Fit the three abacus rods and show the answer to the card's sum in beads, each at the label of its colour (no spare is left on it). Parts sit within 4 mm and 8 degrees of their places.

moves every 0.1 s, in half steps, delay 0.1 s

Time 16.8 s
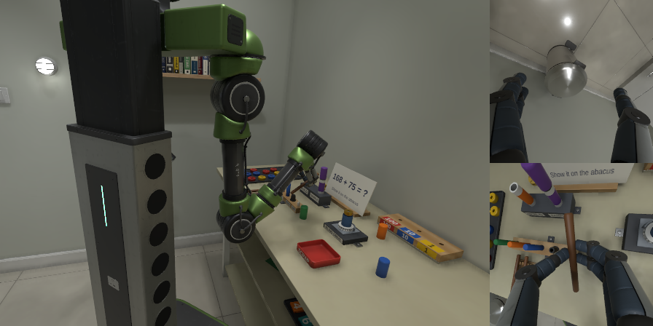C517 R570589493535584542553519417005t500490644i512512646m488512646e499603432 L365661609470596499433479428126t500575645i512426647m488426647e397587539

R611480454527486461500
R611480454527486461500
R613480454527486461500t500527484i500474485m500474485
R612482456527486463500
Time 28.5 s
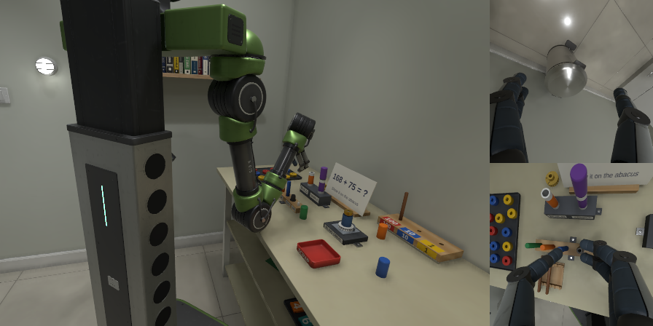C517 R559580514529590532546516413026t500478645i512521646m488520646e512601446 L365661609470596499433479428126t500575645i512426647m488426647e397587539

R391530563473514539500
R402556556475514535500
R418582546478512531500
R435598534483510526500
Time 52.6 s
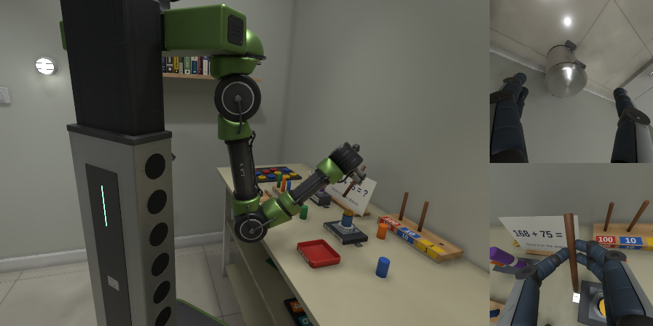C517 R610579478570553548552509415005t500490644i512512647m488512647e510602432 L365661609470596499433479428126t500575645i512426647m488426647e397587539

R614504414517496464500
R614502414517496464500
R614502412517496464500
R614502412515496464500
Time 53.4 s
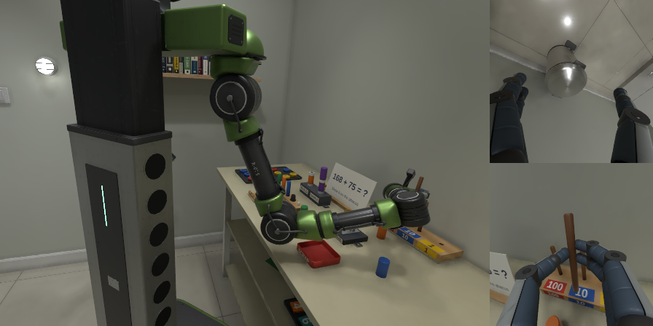C517 R649580450580512559560502420005t500490644i512512647m488512647e532596423 L365660608470596499433479428126t500575645i512426647m488426647e397587539

R592550429508500481500
R576560441505500489500
R550558458
R529544475
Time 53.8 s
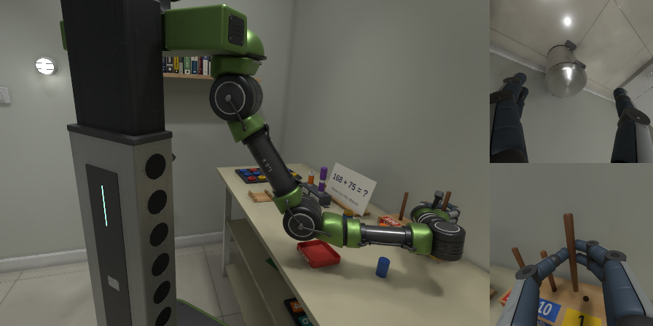C517 R665589438579500561561500421005t500490644i512511647m488511647e549586415 L365660608470595499433479428126t500575645i512426647m488426647e397587539

R514530488
R507518493
R502510496
R500506498
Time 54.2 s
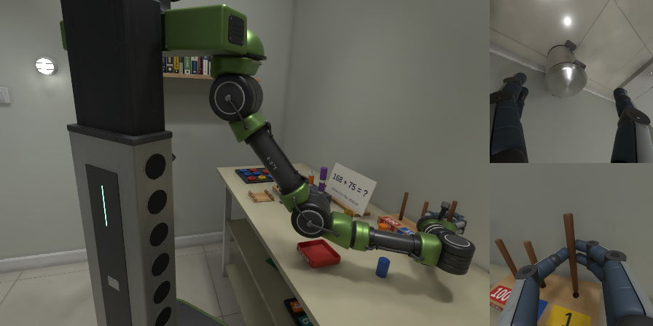C517 R667593437580500561561500420005t500490644i512511647m488511647e551584414 L365660608470595499433479428126t500575645i512426647m488426647e397587539

hold
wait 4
R496496499
hold
hold
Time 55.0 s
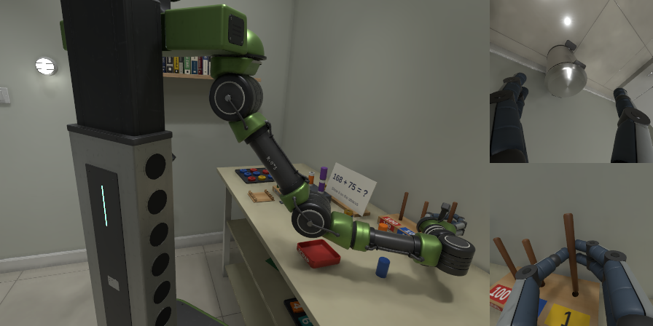C517 R667594437580501560560500420005t500490644i512511647m488511647e551584414 L365660608470595499433479428126t500575645i512426647m488426647e397587539

R496498499
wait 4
Rt500527484i500471483
hold
hold
hold
R498502500
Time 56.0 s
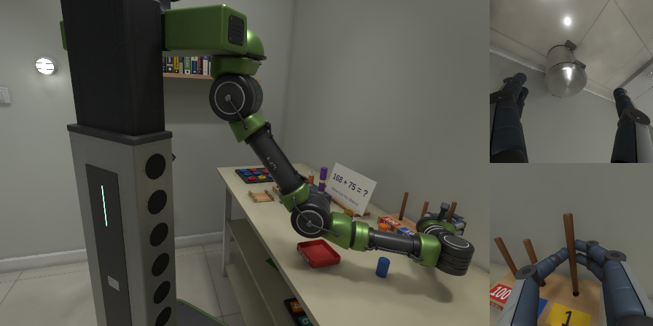C517 R667594437580501560560500420005t500489644i512511646m488511646e551584414 L365660608470595499433479428126t500575645i512426647m488426647e397587539

R500506500
R500508500
R500510500
R498512500
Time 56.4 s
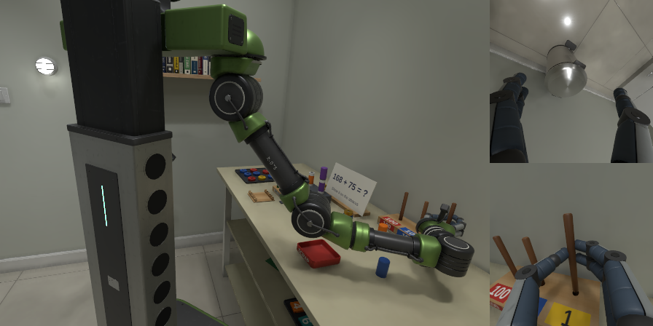C517 R667595437580501560560500420005t500489644i512511646m488511646e552584414 L365660608470595499433479428126t500575645i512426647m488426647e397587539

R498512500
R498510500
R498508500
hold
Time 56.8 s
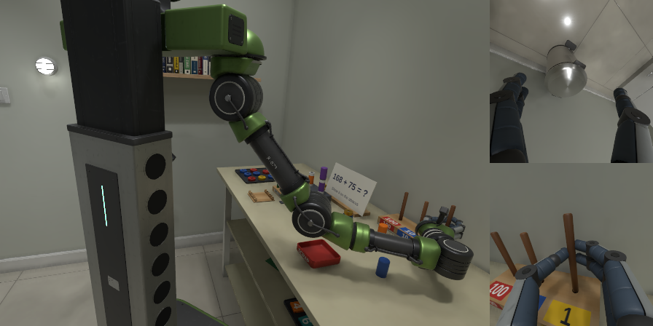C517 R667597437580501560560500420005t500489644i512511646m488511646e552583414 L365660608470595499433479428126t500575645i512426647m488426647e397587539

hold
hold
R498504500
hold
hold
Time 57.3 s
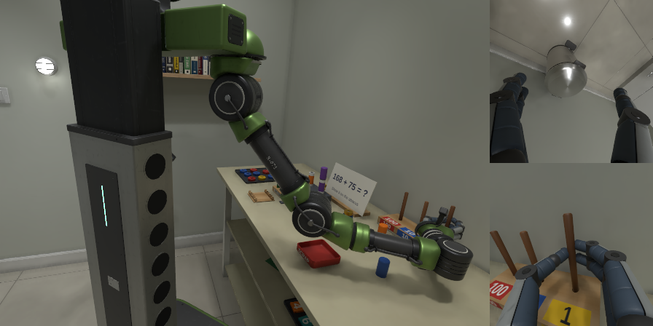C517 R667598437580500560560500420005t500489644i512511646m488511646e552583414 L365660608470596499433479428126t500575645i512426647m488426647e397587539

hold
R498508498
R498514498
R498520498
R498526500
R498530500
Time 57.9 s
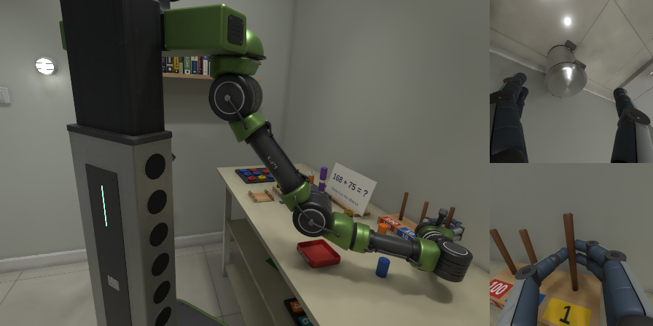C517 R667599437580500560560500420005t500489645i512511646m488511646e553583414 L365661608470596499433479428126t500575645i512426647m488426647e397587539

R498532500
R498530500
R498526500
R498522500t500527485m500471483
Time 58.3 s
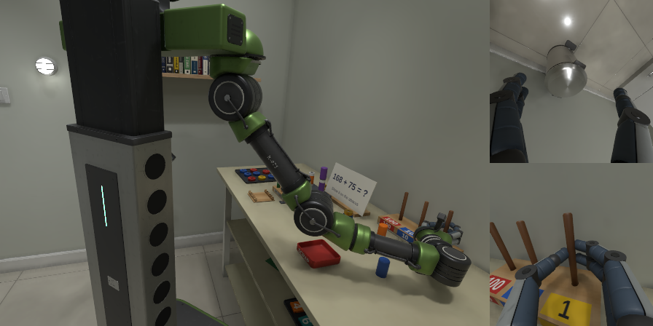C517 R667602437580500560560500420005t500489645i512511646m488511646e553582414 L365661608470596499433479428126t500575645i512426647m488426647e397587539

R498518498
hold
hold
R498514500500500502500
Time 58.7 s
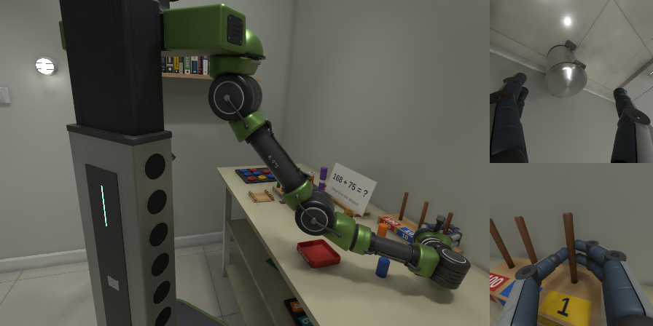C517 R667603437580500560560499420005t500489645i512511646m488511646e554581413 L365661608470596499433479428126t500575645i512426647m488426647e397587539

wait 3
R498506500
R498500500
R498498500
R498496500
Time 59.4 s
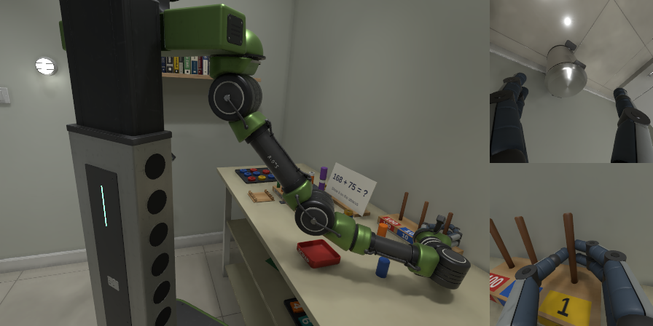C517 R667603437580500560560500420005t500489645i512511646m488511646e553582414 L365661609470596499433479428126t500575645i512426647m488426647e397587539

hold
R498496498
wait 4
R498494498
hold
hold
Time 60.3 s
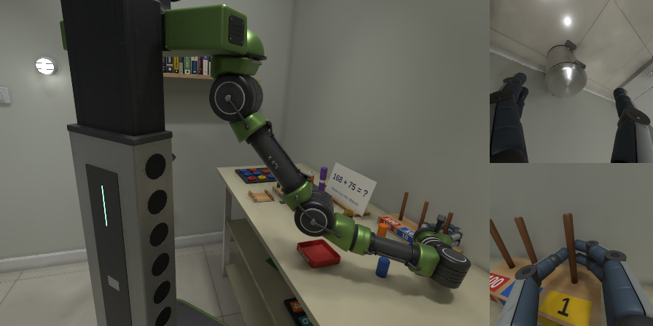C517 R667603437580501560560500420005t500489645i512511646m488511646e553582414 L365660608470595499434479428126t500575645i512426647m488426647e397587539

Rt500521490i500477488m500477488
Rt500507497i500492497m500492497
Rt500499500i500501500m500501500
Rt500498500i500502500m500502500
Rt500498500i500503500m500503500
Rt500497500i500504500m500504500
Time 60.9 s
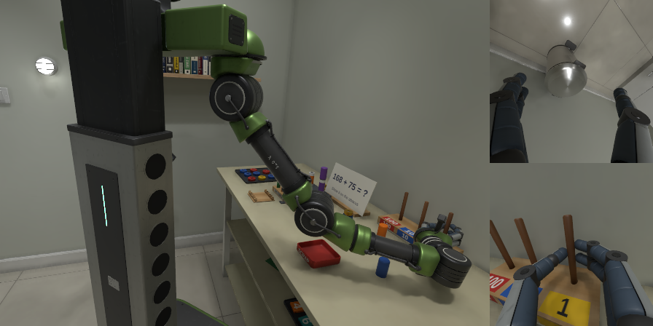C517 R667603437580500560560500420011t500486645i512513647m488513647e553582413 L365660608470595499433479428126t500575645i512426647m488426647e397587539

Rt500487500i500512500m500512500
Rt500479500i500519500m500519500
R498500500t500474500i500525500m500525500
Rt500480500i500521500m500521500
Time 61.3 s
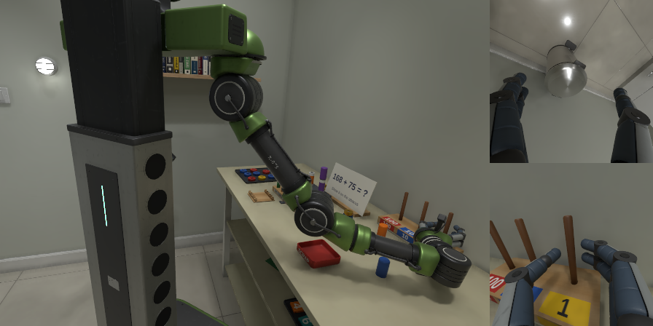C517 R667603437580500560560500420046t500467646i512530647m488530647e553582413 L365660608470595499433479428126t500575645i512426647m488426647e397587539

Rm500514500
hold
Rt500498500
hold
Ri500501500
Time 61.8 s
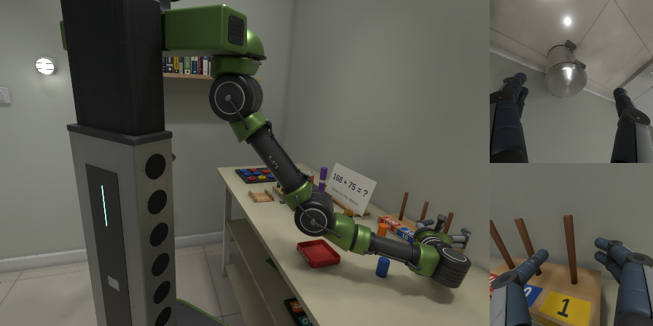C517 R667603437580500560560500420071t500455646i512543647m488544647e553582413 L365660608470595499433479428126t500575645i512426647m488426647e397587539

hold
R496498498
R487494490
R474486483
R455468474499500496500
R437448472495500489500
R435418488491500479500
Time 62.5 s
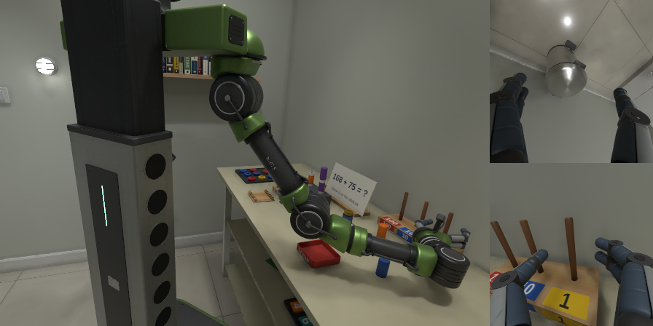C517 R664601435580500560560500420071t500455646i512544647m488544647e549585413 L365660608470595499433479428126t500575645i512426647m488426647e397587539

R438396508484500468500
R448380528477498457500
R455376541472498450500
R457376551469498446500
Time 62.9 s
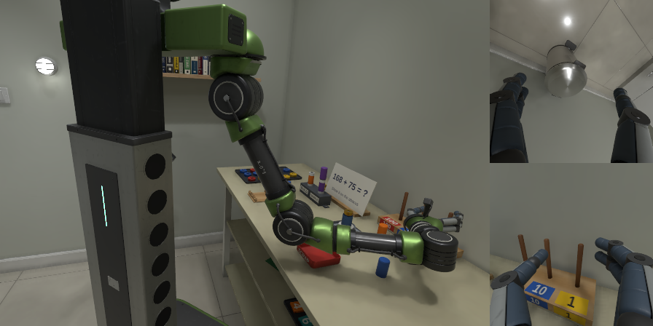C517 R653583435579492561558480421071t500455646i512544647m488544647e538592416 L365660608470595499433479428126t500575645i512426647m488426647e397587539

R454384559465498441500
R443400571463498441500
R433420584461498441500
R425446595461496445500
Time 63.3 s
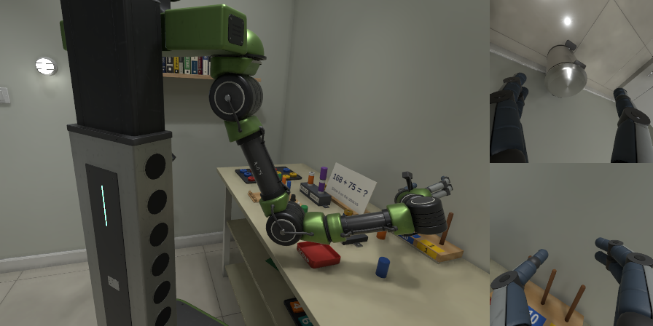C517 R647566444575481564549451428071t500455646i512544647m488544647e535594419 L365660608470595499433479428126t500575645i512426647m488426647e397587539

R420466603460494447500
R418484607462490451500
R420492603465490455500
R442498573476492469500
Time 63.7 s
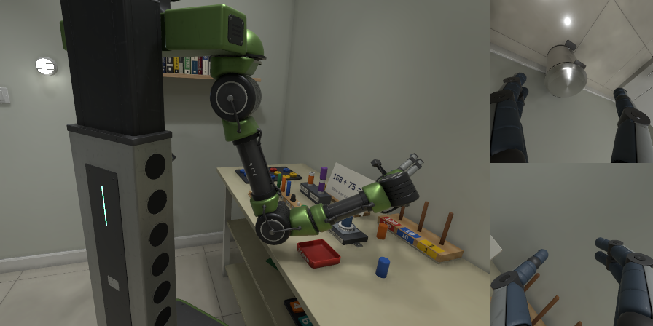C517 R632559463564474572529421446071t500455646i512544647m488544647e525599427 L365660608470595499433479428126t500575645i512426647m488426647e397587539

R467498538
hold
hold
hold
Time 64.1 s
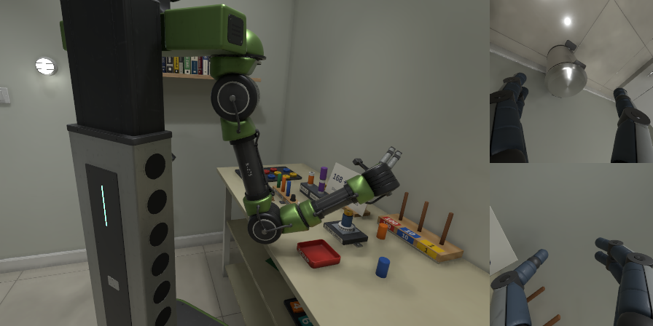C517 R626559471560474576522414453071t500455646i512544647m488544647e522600428 L365661609470596499433479428126t500575645i512426647m488426647e397587539

hold
hold
R500500498
R500502498
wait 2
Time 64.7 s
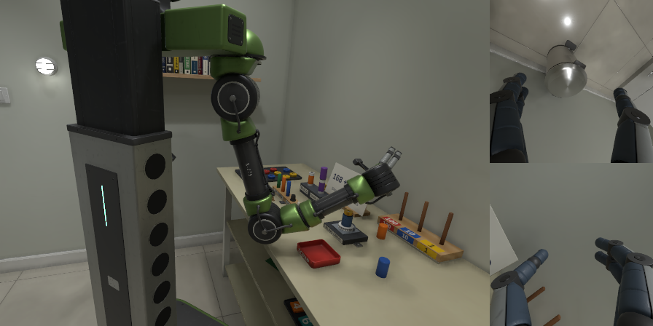C517 R627559471560474576522414453071t500455646i512544647m488544647e522600428 L365661608470596499433479428126t500575645i512426647m488426647e397587539

hold
R473498535490494485500
R447498570477490471500
R425498599471484460500
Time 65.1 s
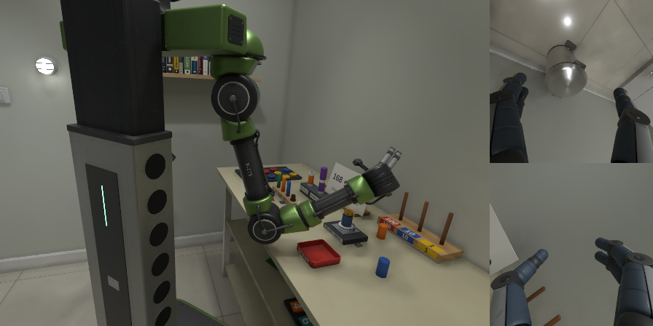C517 R626559472559474576521413454071t500455646i512544647m488544647e521600429 L365660608470596499433479428126t500575645i512426647m488426647e397587539

R418498607467482456500
R416498608468480454500
R416498608468478454500
R418498609470478452500
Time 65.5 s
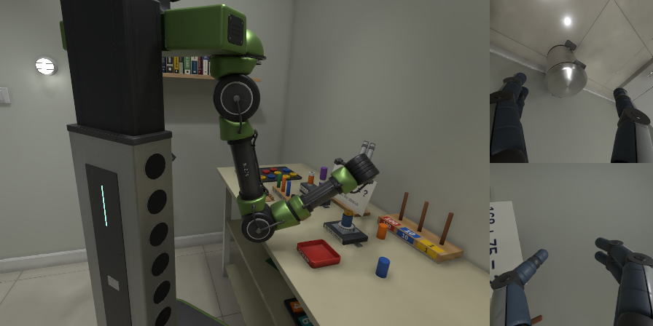C517 R613559489545476586502404472071t500455646i512544647m488544647e515601432 L365661609470596499433479428126t500575645i512426647m488426647e397587539

R418498609472476452500
R418498609472474452500
R418496609472472452500
R418498609474472450500
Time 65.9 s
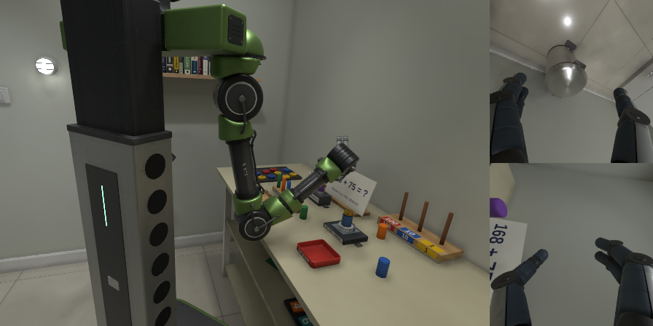C517 R599559508527481594478403487071t500455646i512544647m488544647e512602435 L365661609470596499433479428126t500575645i512426647m488426647e397587539

R418496609474470450500
R418498609476470451500
R420496609476470449500
R420496609478470449500
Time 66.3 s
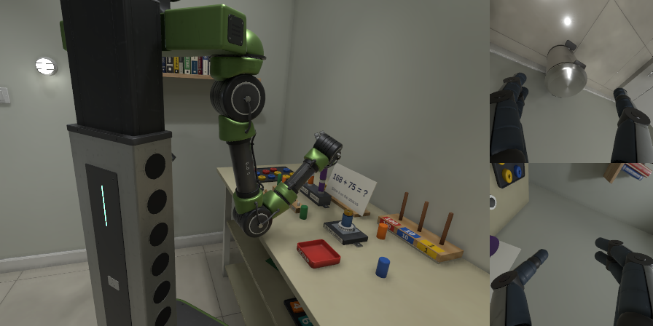C517 R585559527507492599453412496071t500455646i512544647m488544647e513602439 L365661609470596499433479428126t500575645i512426647m488426647e397587539

R418496609480470449500
R418496609480470449500
R417496610480470449500
R417496610482470449500
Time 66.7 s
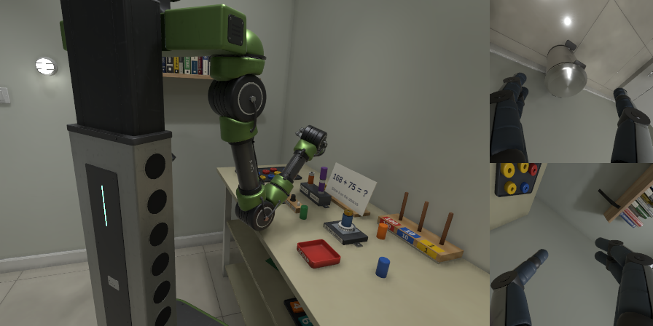C517 R571559545489505599430429495071t500455646i512544647m488544647e515600447 L365661609470596499433479428126t500575645i512426647m488426647e397587539

R417496610482472449500
R417496610484472450500
R415494610484472448500
R415494610484474448500
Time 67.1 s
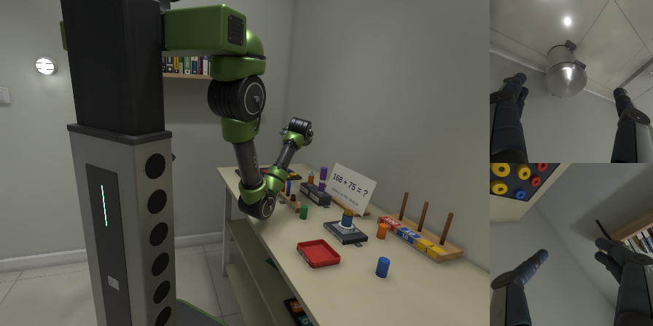C517 R557559564476520595413452489071t500455646i512544647m488544647e517597458 L365661609470596499433479428126t500575645i512426647m488426647e397587538

R415494610482474449500
R415498610480476449500
R416504608478476451500
R418522605476476451500
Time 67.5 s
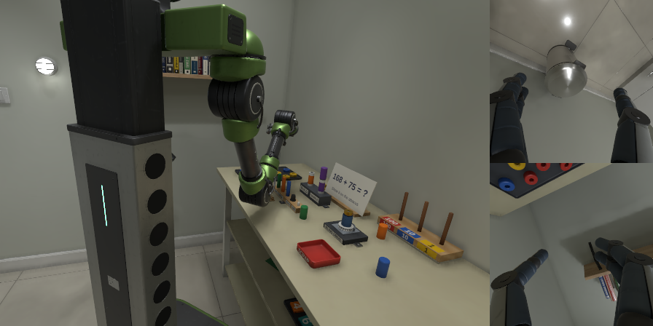C517 R542559585471540587405480477071t500455646i512544647m488544647e515590476 L365661609470596499433479428126t500575645i512426647m488426647e397587538

R423542599472478452500
R433568586467480456500
R444590574463480457500
R456608559458482462500
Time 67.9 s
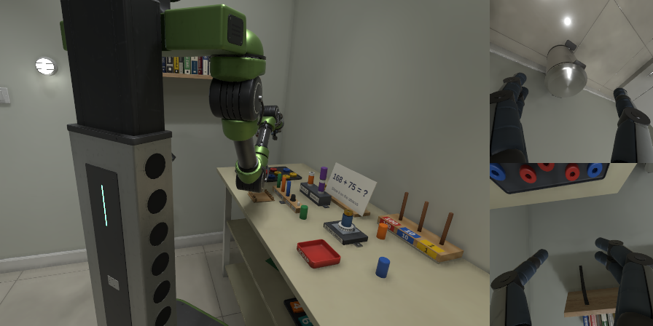C517 R530566600473559576405499467071t500455646i512544647m488544647e511585485 L365661609470596499433479428126t500575645i512426647m488426647e397587538

R463618550456482466500
R466622542453484474500
R469624540450486480500
R473616537447488487500
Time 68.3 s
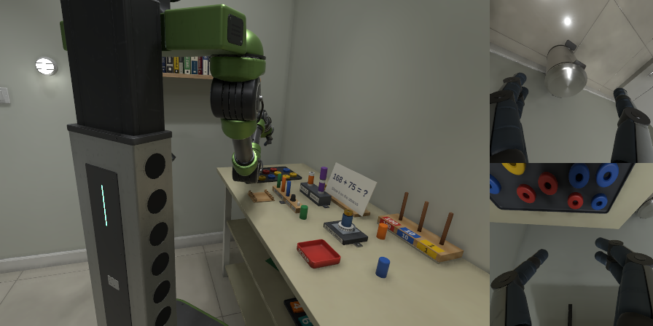C517 R524585609480580556410508456071t500455646i512544647m488544647e506579493 L365661609470596499433479428126t500575645i512426647m488426647e397587538

R478604531449490491500
R483580522458494497500
R491556511470496498500
R496532503480498499500
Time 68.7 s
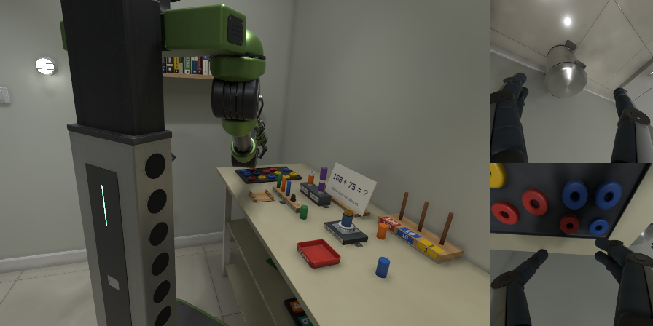C517 R519604615482594529414500449071t500455646i512544647m488544647e505567505 L365661609470596499433479428126t500575645i512426647m488426647e397587538

R498518500488500500500
R498510498492500501500
hold
R500502498
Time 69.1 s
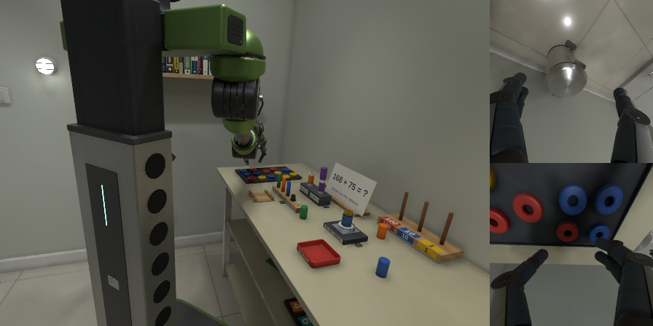C517 R519609616482596520414495449071t500455646i512544647m488544647e505561509 L365661609470596499433479428126t500575645i512426647m488426647e397587538

R500500498
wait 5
R502496496
hold
hold
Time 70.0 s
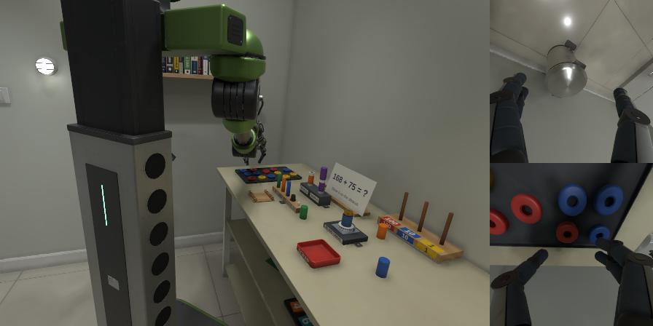C517 R519609616482597519414494449071t500455646i512544647m488544647e505560510 L365661609470596499433479428126t500575645i512426647m488426647e397587538

R501498496
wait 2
R505512495t500505500i500495500m500495500
R507528493
R509542493t500505500
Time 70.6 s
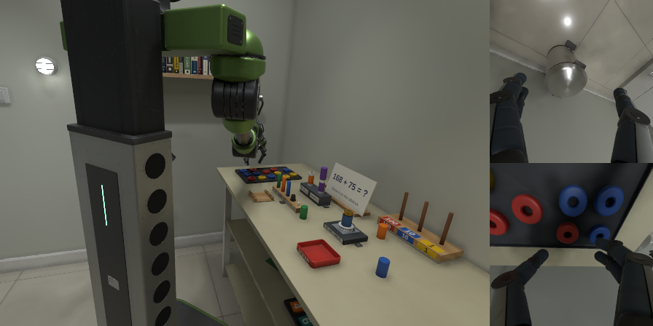C517 R519610616482597519414494449068t500457646i512542647m488542647e505561510 L365661609470596499433479428126t500575645i512426647m488426647e397587538

R509548493t500505500i500495500m500495500
R507544495t500505500i500495500m500495500
R505536495t500505500i500495500m500495500
R502524496t500505500i500495500m500495500
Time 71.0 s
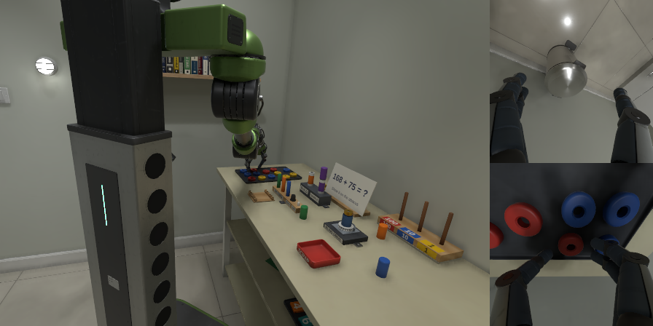C517 R520618615482597519414494449056t500463646i512536647m488536647e505561509 L365661609470596499433479428126t500575645i512426647m488426647e397587538

R501514496t500505500i500495500m500495500
Rt500505500i500495500m500494500
Rt500505500i500495500m500494500
Rt500505500i500494500m500494500
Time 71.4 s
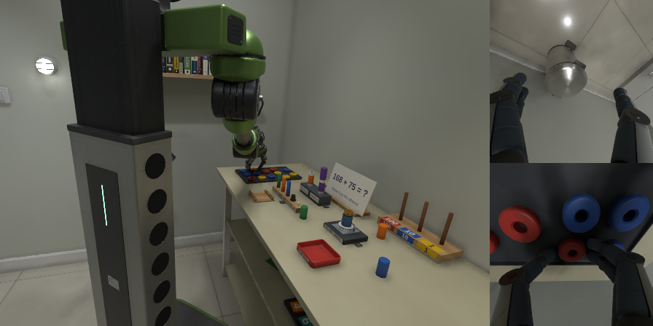C517 R520620615482597519414494449046t500468646i512531647m488531647e505561509 L365661609470596499433479428126t500575645i512426647m488426647e397587538

Rt500505500i500494500m500494500
Rt500505500i500494500m500494500
Rt500505500i500494500m500494500
Rt500502499i500498499m500498499
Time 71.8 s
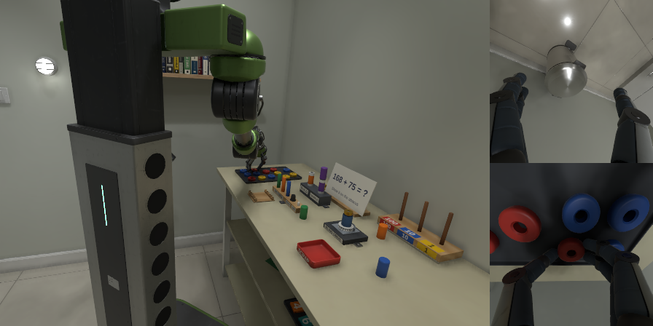C517 R520620615482597519414494449035t500472646i512525647m488524647e505561509 L365661609470596499433479428126t500575645i512426647m488426647e397587538

Rt500506498i500496498m500496498
Rt500511496i500493497m500493497
Rt500512497i500492498m500492498
hold
Ri500492498m500492498
R501492496502500500500t500508498i500493498m500493498
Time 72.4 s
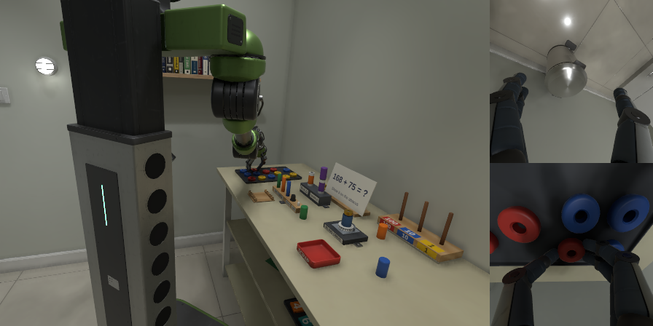C517 R520621615482597519414494449034t500474645i512525646m488524646e505561509 L365661609470596499433479428126t500575645i512426647m488426647e397587538

R502478496t500507499i500494499m500494499
R511454489510502499500
R527430477521504497500
R547418462529508496500t500507498
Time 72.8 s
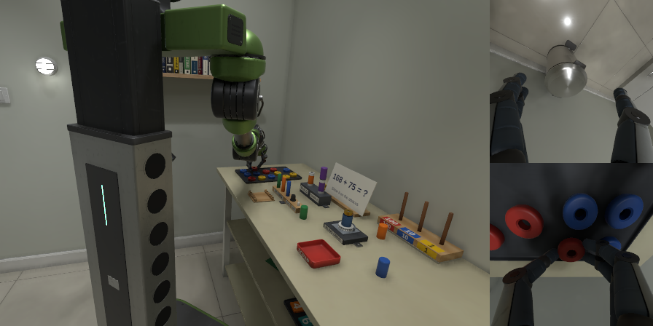C517 R521617615483596522414496449034t500473645i512525647m488524647e505563508 L365661609470596499433479428126t500575645i512426647m488426647e397587538

R569412446535512494500
R583414436535518494500t500509497i500492498m500493498
R594418429531522496500t500510498m500492498
R596420427527526495500t500510497i500491497m500491497
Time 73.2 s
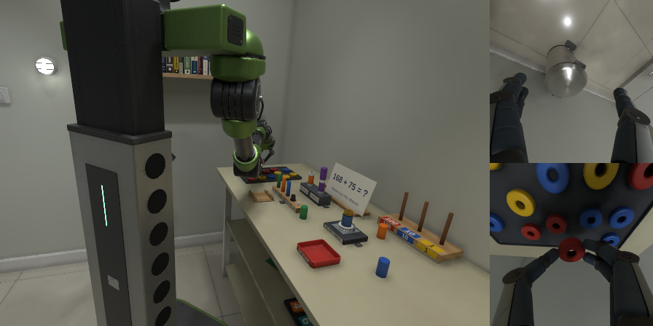C517 R534601605489590543410509458034t500474645i512525647m488524647e509579493 L365661609470596499433479428126t500575645i512426647m488426647e397587538

R598422428521528497500
R598422430516530498500i500491498
R598422430514532500500m500492498
R598424430514532500500
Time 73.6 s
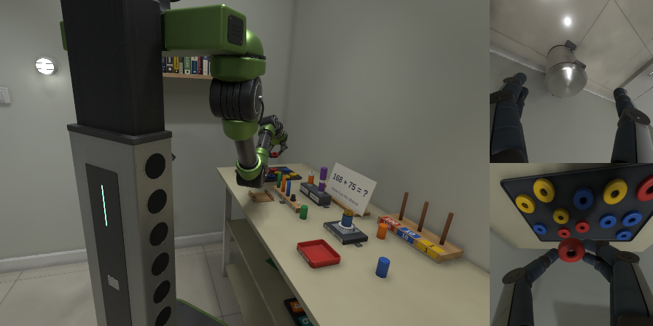C517 R549589596497585553405514473033t500474645i512524646m488524646e512583487 L365661609470596499433479428126t500575645i512426647m488426647e397587538

R598428426512532500500
R599434422510534501500t500508498i500493498m500493498
R599444416508534501500t500507498i500494498m500494498
R600456412506536503500
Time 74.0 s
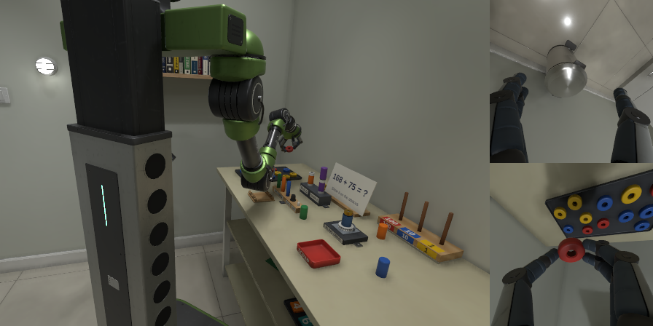C517 R565578584507581558401515492034t500474645i512525647m488524646e517584484 L365661609470596499433479428126t500575645i512426647m488426647e397587538

R601470406503536504500t500507499m500494499
R599482402501536506500i500494499
R600492398501538506500
R598496397499538508500
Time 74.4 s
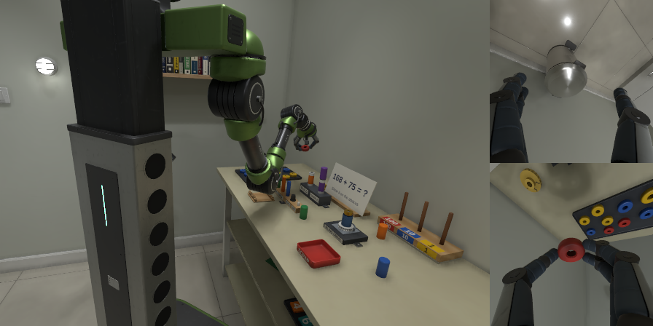C517 R584573566518580557402511515034t500473645i512525646m488524647e524585479 L365661609470596499433479428126t500575645i512426647m488426647e397587538

R598498397499540508500
R598498397497540510500
R598498397497540510500
R596498397495540511500
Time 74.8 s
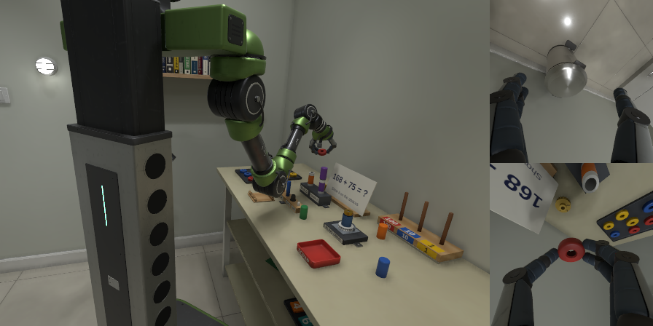C517 R598573552525581552406507534034t500473645i512525647m488524647e528585476 L365661609470596499433479428126t500575645i512426647m488426647e397587538

R596498397495540511500
R596498395495542511500
R594498393497542512500
R590498391496542514500
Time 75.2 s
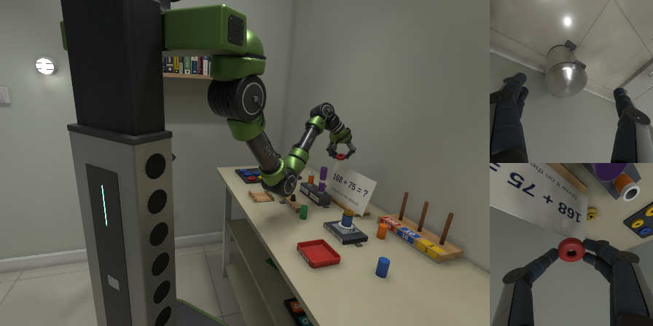C517 R615573535531585543416502555034t500473645i512525647m488524647e536583474 L365661609470596499433479428126t500575645i512426647m488426647e397587538

R587498388496542514500
R583498386494544515500
R579498383494544515500
R577498383494544515500
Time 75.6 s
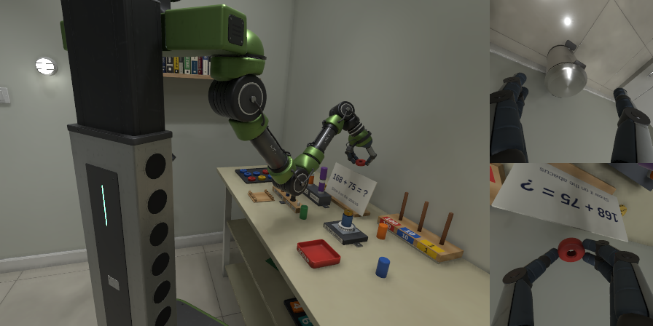C517 R629573516533588534432497574034t500473645i512525647m488524647e545580470 L365661609470596499433479428126t500575645i512426647m488426647e397587538

R576498381494542515500
R574498380494540517500
R574496378494540517500
R571496384494536517500
